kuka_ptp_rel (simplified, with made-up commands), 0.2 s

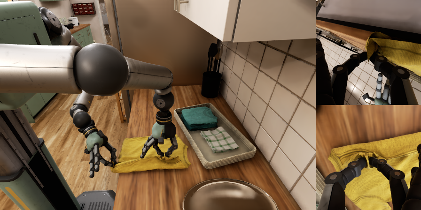R joints 88 3 -117 72 -74 3 -14, 542 -62 980, -2 -19 -98, -99 10 0, 1, tips 0 -12 145, 23 88 140, 0 7 148, -23 88 140. L joints 22 35 -106 116 45 -31 -44, 319 -67 948, 59 -63 -50, 52 77 -37, 0, tips 0 10 146, 23 -87 141, 0 -7 148, -23 -87 141. Torso joints 921. Base. Camera 524 -529 1524, 0 84 -55, 100 -3 -4

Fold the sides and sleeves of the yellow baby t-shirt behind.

R: PTP_REL {A1 0.26, A2 -4.57, A3 -3.10, A4 -4.55, A5 -0.73, A6 3.31, A7 1.28}
R: GRIP(0.0)
L: PTP_REL {A1 -1.43, A2 0.46, A3 1.02, A4 0.03, A5 0.46, A6 1.12, A7 5.83}
SET_torso({t1 -1.3})
